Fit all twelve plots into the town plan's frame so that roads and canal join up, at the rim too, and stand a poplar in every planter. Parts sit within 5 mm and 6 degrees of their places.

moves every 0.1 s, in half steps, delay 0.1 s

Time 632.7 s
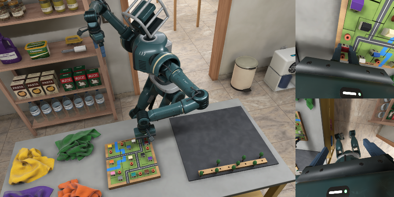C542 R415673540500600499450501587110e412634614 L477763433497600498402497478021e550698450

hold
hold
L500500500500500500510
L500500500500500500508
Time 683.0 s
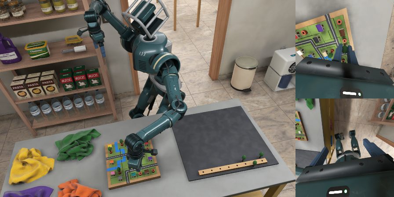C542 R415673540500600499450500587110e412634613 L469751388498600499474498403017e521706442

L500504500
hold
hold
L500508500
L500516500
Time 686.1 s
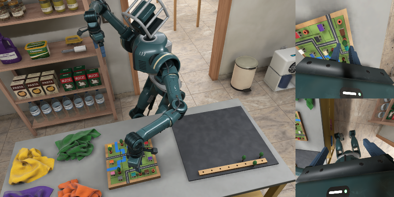C542 R415673540500600499450500587110e412634613 L470748388498600499474498403027e521705442

hold
hold
hold
B492503500
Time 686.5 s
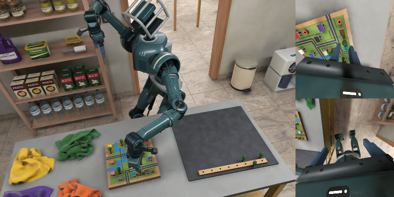C542 R415673540500600499450500587110e412634613 L470748388498600499474498403027e521705442

B478508500
B463513500
B454517500
B450519500
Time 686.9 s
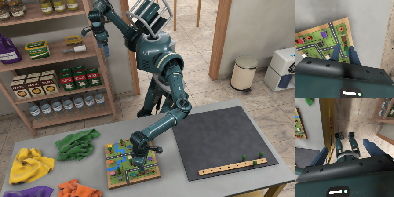C542 R427673542500600499450501587110e427634616 L481748390498600499474498404027e536705445

B452518500
B460514500
B473509500
B489504500
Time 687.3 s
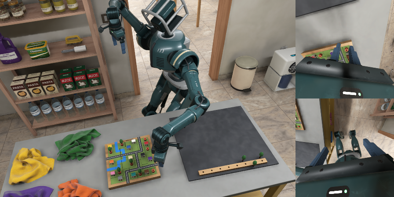C542 R448673546499600499450500587110e445634620 L502748394498600499474498403027e554705448

hold
L496502499
hold
hold
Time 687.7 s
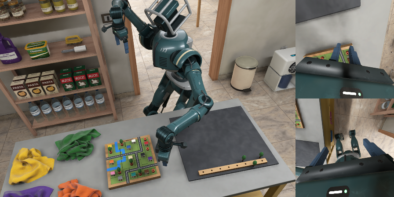C542 R448673546500600499450500587110e446634619 L503748394498600499474498404027e554705448

hold
hold
L516500502500500500503
L535500503
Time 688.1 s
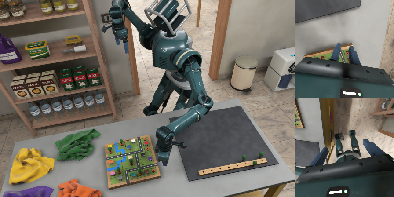C542 R448673546500600499450500587110e446634619 L503748394498600499474498404027e554705448

L556502505
L571502505
L588500506
L600500507
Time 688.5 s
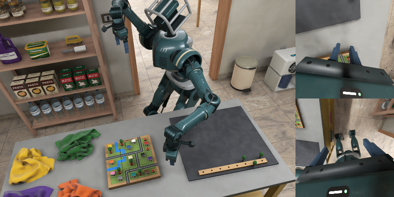C542 R448673546500600499450501587110e446634620 L516748395498600498474498404030e570703451

L606502509503498500500
L608502508
L610500510
L610500510
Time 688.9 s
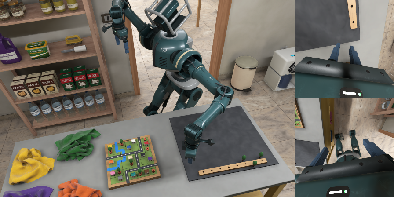C542 R448673546500600499450501587110e446634620 L540748396499600498474498403030e587695458

L608500508500498500500
L608502508e550470540
L610502507
L610500507
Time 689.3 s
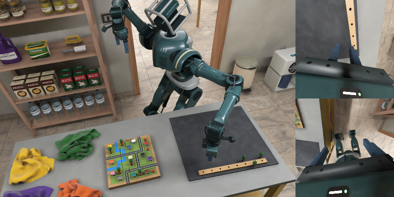C542 R448673546500600499450501587110e446634620 L561748398499600498475498403030e596689465

L608500508
L606500509
L597500507500498500500
L588500506e519500522
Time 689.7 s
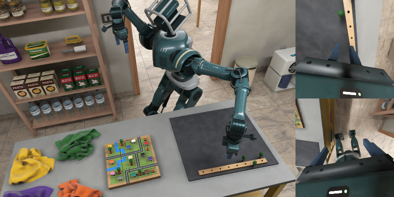C542 R448673546500600499450501587110e446634620 L587748400499600498475497403030e605683474

L574506505
L559514504
L539524501
L520530500
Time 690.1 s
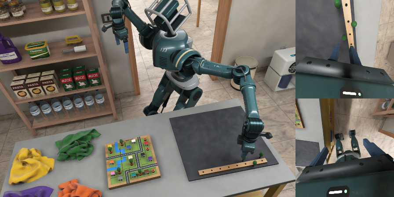C542 R448673546500600499450501587110e446634620 L602749401500600498476498403030e607684476

L507520500
L502506501
hold
hold
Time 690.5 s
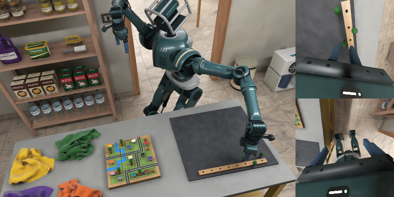C542 R448673546500600499450500587110e446634620 L604754401500600498476498403030e607685476

L499514502
L499526502
L499534502
L500536500
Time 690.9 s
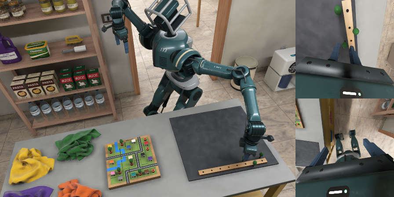C542 R448673546500600499450501587110e446634620 L604757402500600498476498403030e607686476

L500530500
L500520500
L500510500
hold
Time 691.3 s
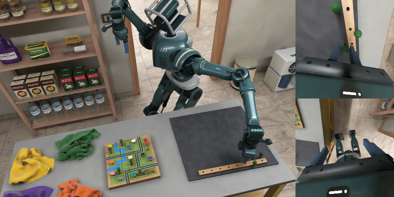C542 R448673546500600499450500587110e446634620 L604763402500600498476498403030e606687475

hold
L498500499497502500470
hold
L502500501500500500500
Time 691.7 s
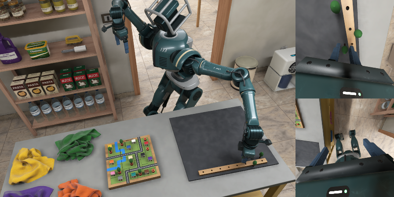C542 R448673546500600499450500587110e446634620 L604763401500600496475496403019e606687475

hold
L500500500
hold
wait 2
L500484500e505504504
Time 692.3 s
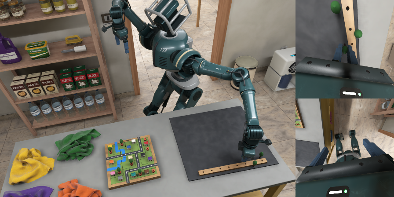C542 R448673546500600499450500587110e446634620 L604763402500600497475497403017e606687475

L500468500
L497450500
L490438503
L467434511500506500500
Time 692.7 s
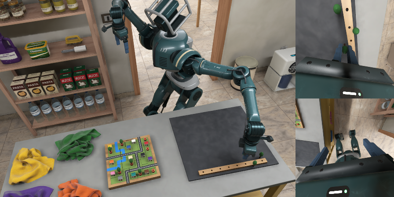C542 R448673546500600499450500587110e446634619 L604755402500600497475497403017e607686477

L441438519500510500500
L418458526502512501500
L406478530502514501500e502494504
L402492532502516501500
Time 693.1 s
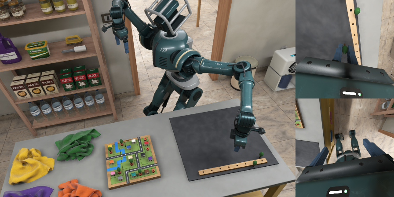C542 R448673546500600499450500587110e446634619 L587743407500600497466497406017e608680480

L399498532502516501500
L399500532500516500500
L397502531500516500500
L400502530502514501500
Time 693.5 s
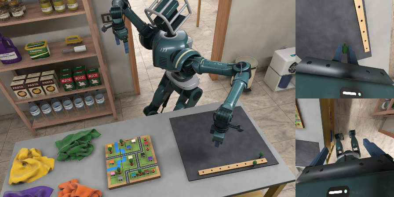C542 R448673546500600499450500587110e446634619 L564743414500600497455497411017e606680477

L397500531502514501500
L399498532500516500500e473522465
L399500532500516500500e467528461
L397500531502516501500e462536457
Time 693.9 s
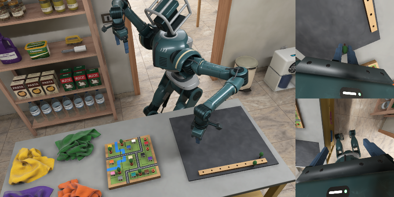C542 R448673546500600499450500587110e446634619 L544743420499600498446497416017e602683472

L397500531502516501500
L399498529500516500500
L400500530500516500500
L397500531499516502500
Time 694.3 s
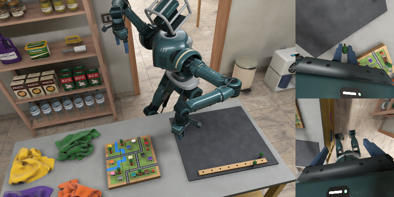C542 R448673546500600499450500587110e446634619 L522743427499600499437498423017e592691461

L397500531499516502500
L397498531500516500500
L399498529500514500500
L400500530499514502500
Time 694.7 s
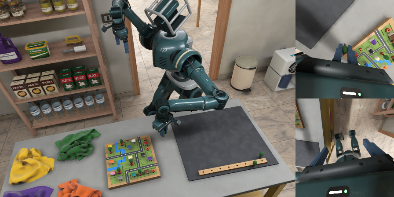C542 R448673546500600499450500587110e446634620 L499743434498600499428498431017e574702452

L406500530499514502500
L417502525500510500500
L430508520500506500500
L456524515
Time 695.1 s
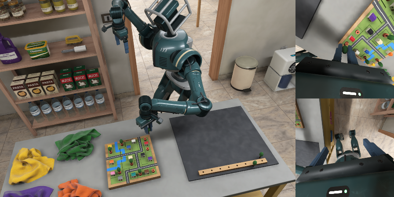C542 R448673546500600499450500587110e446634620 L478744440498600500422498437017e550711449

L482540507
L496540502
L500530500
L500516500
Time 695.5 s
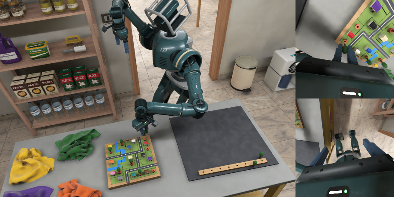C542 R449673546500600499450500587110e446634620 L475751441498600500422498437017e549713449

hold
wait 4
L498498499
hold
hold
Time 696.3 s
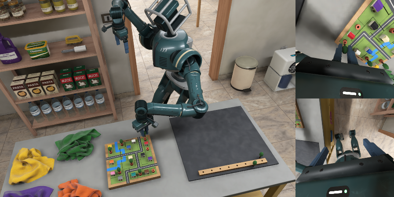C542 R448673546500600499450500587110e446634620 L475752441498600500422498437017e549714449

hold
L499510502
L497520500
L498520499
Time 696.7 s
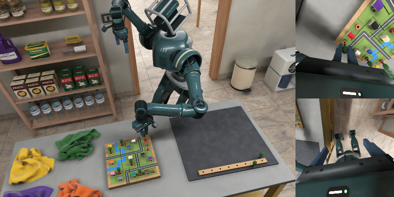C542 R448673546500600499450500587110e446634620 L475754441498600500422498437017e549714449

L500516500
L502512501
L500510500
L500512500
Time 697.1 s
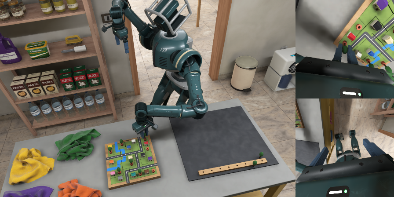C542 R448673546500600499450500587110e446634620 L475757441498600500422498437017e549715450

L500514500
L500512500
L500510500
L500506500
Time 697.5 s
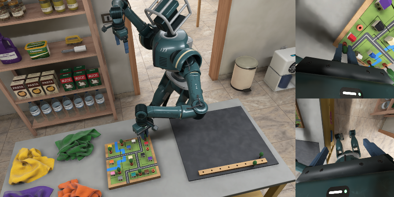C542 R448673546500600499450500587110e446634620 L475759441498600500422498437017e550716450

L500504500
hold
hold
L500504500500500500510
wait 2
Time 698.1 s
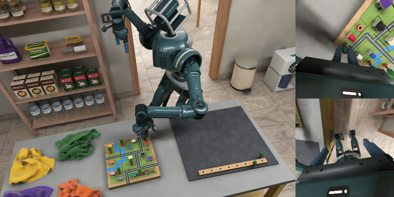C542 R448673546500600499450500587110e446634620 L475760441498600499422498437023e550716450

hold
L500490500
L500474500
L504458498500500500503
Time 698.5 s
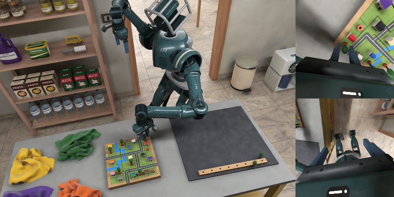C542 R448673546500600499450500587110e446634620 L475757441498600499422498437027e549715450

L511448496
L534454488
L570476477
L594496468
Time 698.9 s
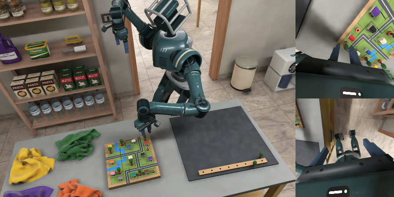C542 R448673546500600499450501587110e446634620 L483749438498600499422498437030e557711449

L601502465
L601502465501500498500
L601500465
L601500465
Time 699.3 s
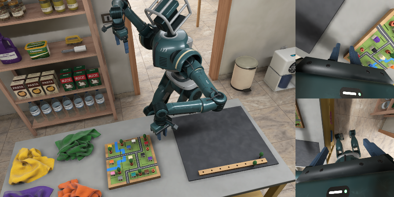C542 R448673546500600499450501587110e446634620 L502749432498600499422498437030e572705452

L602500466502498501500
L603502465
L601502465e557456540
L601500465501500498500e550464540
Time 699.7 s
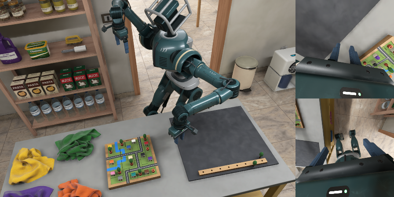C542 R448673546500600499450501587110e446634620 L525749424498600499422498437030e590691460

L601500465
L601500465
L601500465
L601500465
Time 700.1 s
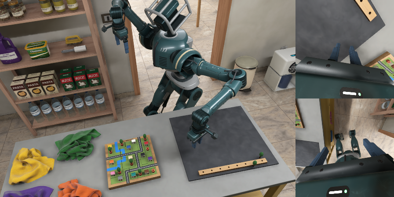C542 R448673546500600499450501587110e446634620 L550749415499600499422498437030e601682470

L601502465
L601502465
L596500464e512500514
L598500466e510506510
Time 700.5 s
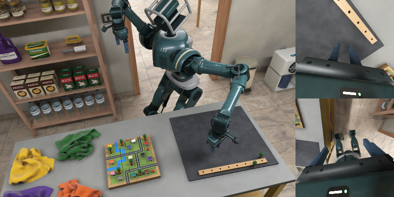C542 R448673546500600499450501587110e446634620 L569749408499600498422498437030e604680474

L599500464e505508504
L599500464498498499500
L596500464
L592500466
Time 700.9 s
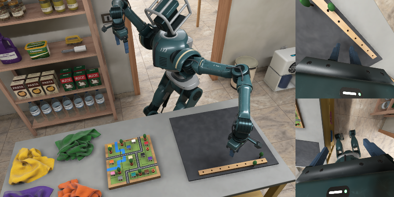C542 R448673546500600499450501587110e446634620 L594749400500600498423498437030e604682474

L585500469
L574502470
L563506475
L546514482
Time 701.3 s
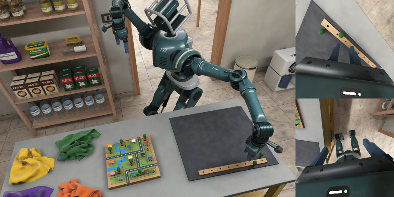C542 R448673546500600499450501587110e446634620 L610749394500600498423499437030e601685470

L528524489498500499500
L514522495
L505512496
hold
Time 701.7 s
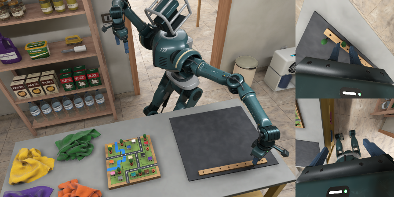C542 R448673546500600499450501587110e446634620 L615754393500600498423499437030e598690466

hold
hold
L501502506500502500500
L500506510499504502500
L500518507
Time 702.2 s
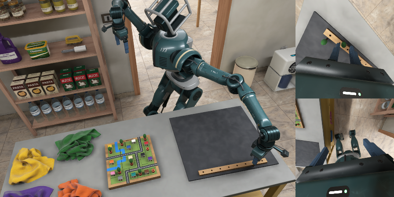C542 R448673546500600499450500587110e446634620 L615754393500600498422499437030e599689467

L500530503
L498536499
L500532500
L500522500
